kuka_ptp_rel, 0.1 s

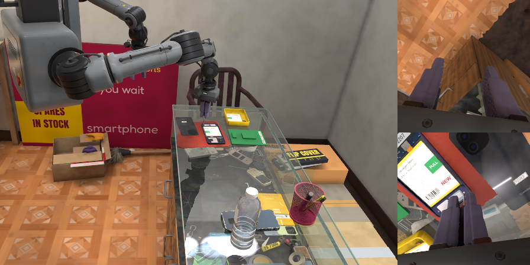R joints 107 18 -121 74 -70 22 110, 588 -159 1024, 0 0 -100, -60 80 0, 9. L joints 122 42 -127 109 -69 18 63, 474 253 1061, 0 -1 -100, 100 0 0, 50. Torso joints 460. Base. Camera -258 -1244 1723, 52 69 -50, 82 -56 9

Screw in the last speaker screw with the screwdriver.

R: PTP_REL {A1 0.97, A2 -0.53, A3 -1.91, A4 0.39, A5 1.71, A6 1.19, A7 -11.88}
R: GRIP(0.0)
